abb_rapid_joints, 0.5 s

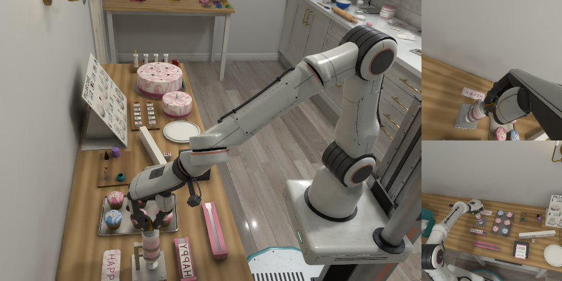R joints -17 9 115 -46 30 50, 634 129 1014, 1 1 -100, 98 -19 1, 5, tips 22 52 177, 34 77 178, 8 80 178, -14 61 79, -31 60 73. Torso joints 541. Base. Camera 579 708 1734, -11 -79 -60, -99 8 8
MoveAbsJ [-16.6,9.0,115.4,-45.9,30.2,50.3], vmax, fine, tool0;
g_MoveTo 5.3;
Set_thumb [21.9,51.8,176.8];
Set_index [34.1,77.3,178.0];
Set_middle [8.4,79.5,177.8];
Set_ring [-14.3,61.2,79.4];
Set_little [-31.2,59.7,72.6];
Set_torso [540.6];
Set_base [0.0,0.0,0.0];

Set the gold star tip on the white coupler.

MoveAbsJ [-16.6,9.1,115.5,-46.1,30.1,50.5], vmax, fine, tool0;
g_MoveTo 14.2;
Set_thumb [21.9,46.9,177.1];
Set_index [34.3,81.7,178.0];
Set_middle [8.4,83.7,177.8];
Set_ring [-14.7,61.1,79.1];
Set_little [-30.6,59.6,73.1];
